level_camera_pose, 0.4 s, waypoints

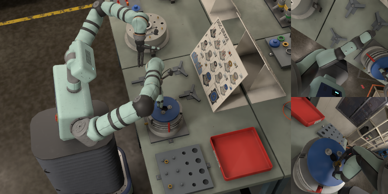R -35 1524 1070, 0 100 0, 4 0 -100, 7, tips 14 25 91, 15 51 92, 5 37 54. L -121 1433 1277, 0 41 -91, 19 -89 -41, 71, tips 101 -4 42, 19 -89 104, 4 -85 108. Base. Camera 2545, -6 80 59, 100 7 0
R491881518500600500504500400007t500500500i500500500m500500500 L470858569500541409519411459071t500500500i500500500m500500500 B500500500

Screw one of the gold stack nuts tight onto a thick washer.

R491881518500600500425500434000t501503498i501495497 Li500499500m500499499
